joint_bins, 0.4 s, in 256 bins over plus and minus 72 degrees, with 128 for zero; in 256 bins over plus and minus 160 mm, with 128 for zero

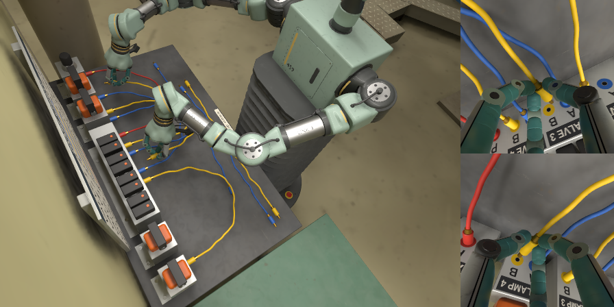R joints 65 57 -67 84 95 -91 -33, 585 -426 74, 28 -2 -96, 7 100 0, 8, tips 0 -18 149, 7 6 148, -7 7 147. L joints 70 -7 -72 64 87 -121 19, 585 -78 74, 27 11 -96, -8 99 9, 9, tips 0 16 149, 8 -7 147, -6 -9 147. Torso joints 414. Base. Camera 732 379 962, -36 -33 -87, -83 53 15

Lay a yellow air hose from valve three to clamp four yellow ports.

129 122 129 115 131 127 112 0 128 128 128 128 128 128 128 128 128 128 125 130 115 124 138 107 0 128 128 128 128 128 128 128 128 128 128 128 128 128
